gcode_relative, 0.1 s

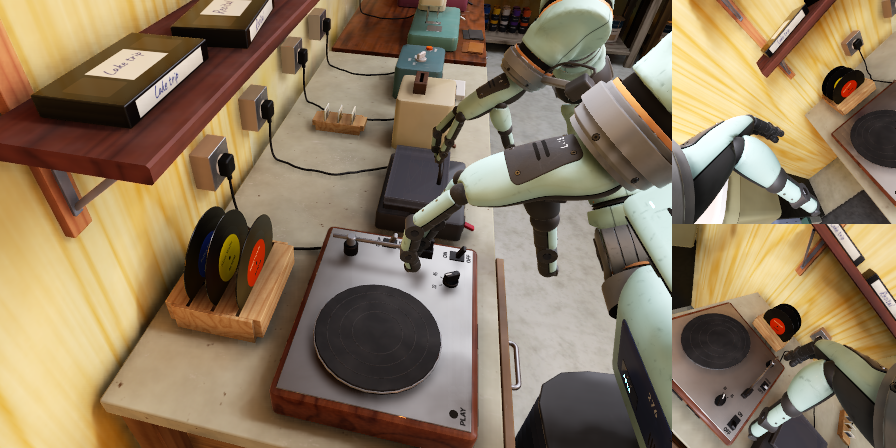R 425 -190 329, -13 0 -99, 99 0 -13, 81, tips 13 -10 103, 18 89 104, 3 90 105. L 470 127 434, -1 0 -100, -100 0 1, 81, tips 13 10 103, 18 -89 104, 3 -89 105. Camera 547 379 678, 10 -74 -66, -99 -14 1

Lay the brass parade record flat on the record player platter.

T1 G91 G1 X7.6 Y0.2 Z-16.1 A0.5 B1.0 C0.0 S80.6
T2 G91 G1 X4.8 Y0.8 Z-11.4 A0.0 B0.5 C0.0 S80.6
